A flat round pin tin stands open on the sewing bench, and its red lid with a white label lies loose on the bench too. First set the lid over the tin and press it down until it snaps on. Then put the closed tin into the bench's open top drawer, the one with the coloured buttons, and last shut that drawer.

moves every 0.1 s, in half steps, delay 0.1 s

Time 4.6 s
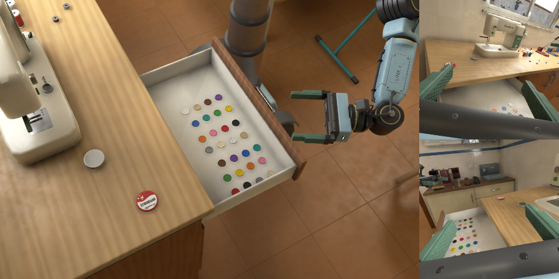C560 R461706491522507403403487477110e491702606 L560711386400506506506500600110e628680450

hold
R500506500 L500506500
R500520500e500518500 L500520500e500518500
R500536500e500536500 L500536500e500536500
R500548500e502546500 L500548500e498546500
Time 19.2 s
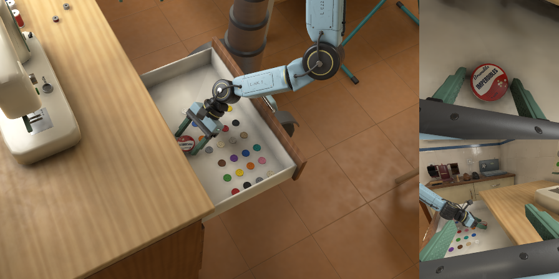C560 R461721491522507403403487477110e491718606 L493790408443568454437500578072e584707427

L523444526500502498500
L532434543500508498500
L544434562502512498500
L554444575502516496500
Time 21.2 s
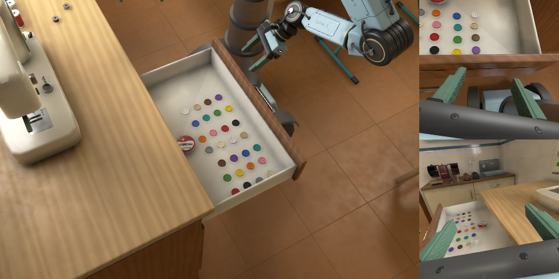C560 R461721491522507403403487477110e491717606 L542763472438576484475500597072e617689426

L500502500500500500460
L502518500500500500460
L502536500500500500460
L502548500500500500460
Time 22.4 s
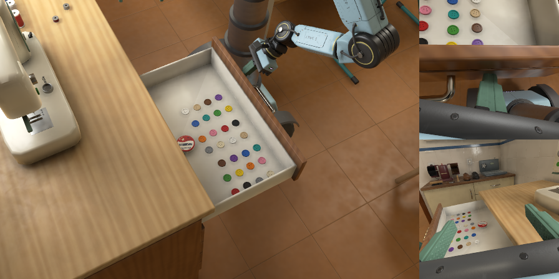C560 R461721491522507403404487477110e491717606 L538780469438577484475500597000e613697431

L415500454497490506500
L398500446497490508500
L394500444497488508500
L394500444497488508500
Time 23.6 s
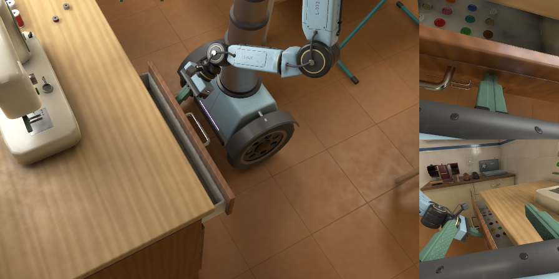C560 R461721491522507403403487478110e491717606 L482781439437569464451500587000e582711433

L426498459497492506500
L443498468
L457498476
L464498479
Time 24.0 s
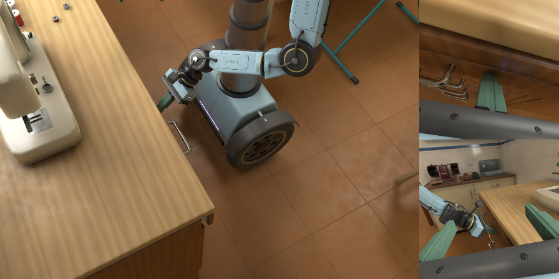C560 R461721491522507403403487477110e491717606 L471781433437567461447500585000e571713434

L464498479
L464498479
L468498481
L477498486
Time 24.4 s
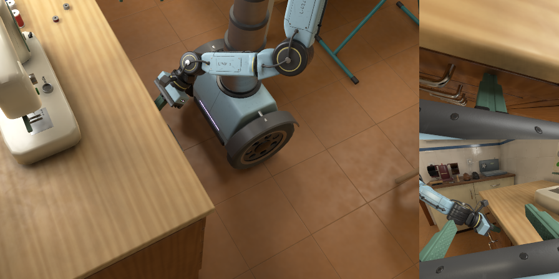C560 R461721491522507403404487477110e491717606 L465781430437567461447500585000e566713434

L500506498500500500510
L500506498500500498505
L498504500
L498500498500500500500
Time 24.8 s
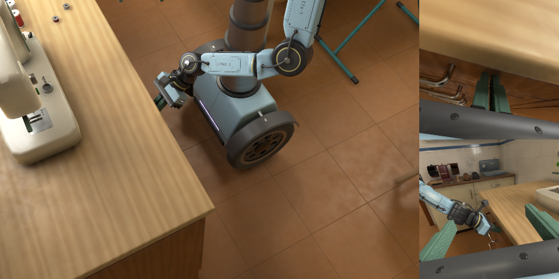C560 R461721491522507403403487477110e491717606 L465781430437567461448500585000e566713434

L500500498
L502498500500500500540
L513492507500500500540
L528482519500500500540
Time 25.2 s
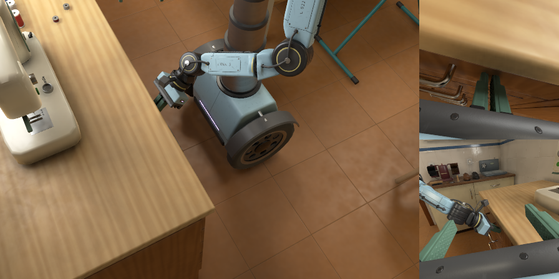C560 R461721491522507403403487477110e491717606 L465781430437567461448500585006e566713434

L547470528500498500540
L556458537500500500540
L558450536500500500529
L552452533
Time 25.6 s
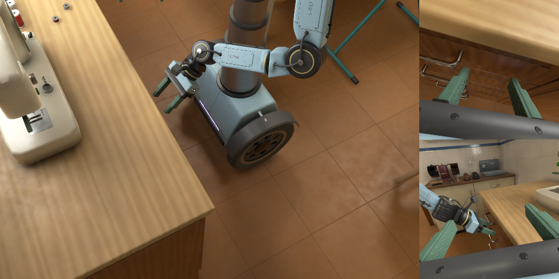C560 R461721491522507403403487477110e491717606 L475773436437567461448500585070e574712432

L539462524
L523476514
L511490505
hold
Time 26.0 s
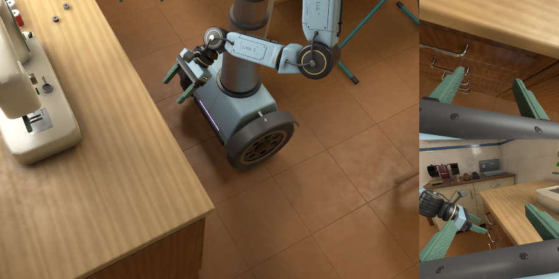C560 R461721491522507403403487477110e491717606 L482766441437567461447500585078e582709430

L500502500
hold
hold
hold
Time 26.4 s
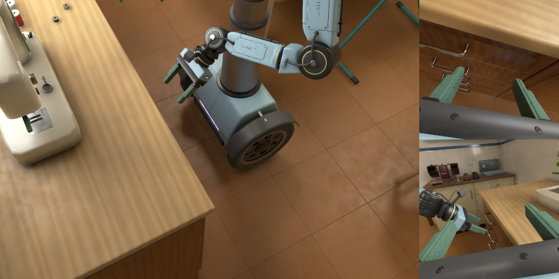C560 R461721491522507403403487477110e491717606 L483766441437567461447500585078e582709430

hold
hold
hold
hold
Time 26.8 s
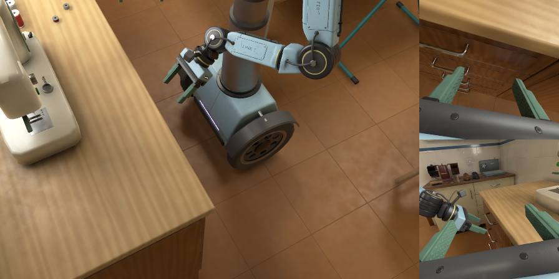C560 R461721491522507403403487477110e491717606 L483766441437567461447500585078e582709430

hold
hold
hold
hold
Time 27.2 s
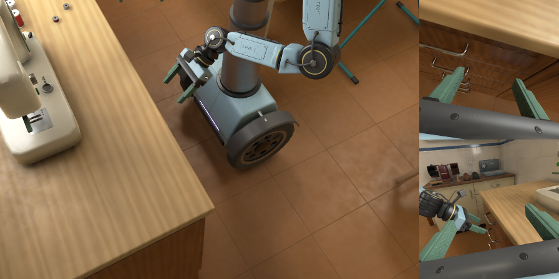C560 R461721491522507403403487477110e491717606 L483766441437567461447500585078e582709430

done
